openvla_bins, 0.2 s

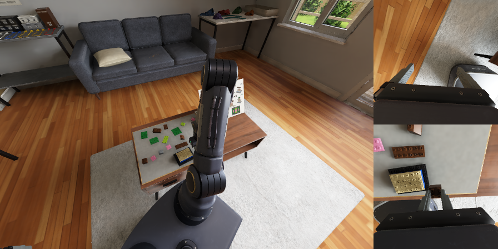R 72 150 813, 0 64 77, 90 -33 27, 24. L -627 495 429, 0 64 77, 66 -58 48, 110. Base. Head -49 50. Camera 1244, 0 -64 -77

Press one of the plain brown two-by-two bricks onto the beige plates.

95 134 124 128 125 123 0 128 128 128 128 128 128 255 128 128 128 128 128
